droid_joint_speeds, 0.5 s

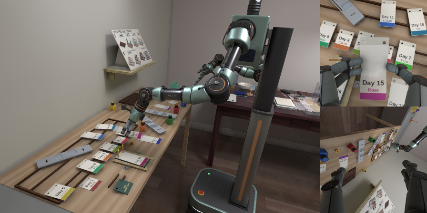R joints -30 13 139 61 -72 -90, 331 -75 251, 36 79 -50, -34 60 72, 126, tips 0 -75 146, 12 74 147, -12 74 147. L joints -3 46 82 36 -56 108, 490 568 84, 41 19 -89, 34 -94 -5, 47, tips 0 34 132, 12 -29 130, -12 -32 131. Torso joints 833. Base. Camera -56 1317 615, 40 -83 -39, -89 -45 5

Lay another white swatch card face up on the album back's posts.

[0.00, 0.01, 0.00, 0.00, 0.00, 0.00, 0.00, 0.000, 0.000, 0.000, 0.000, 0.000, 0.000, 0.000, 0.000, 0.000, -0.26, 0.46, -0.26, 0.89, 0.05, -0.79, 0.65, 0.000, 0.000, 0.000, 0.000, 0.000, 0.000, 0.000, 0.000, 0.000, 0.000, 0.000, 0.000, 0.000]
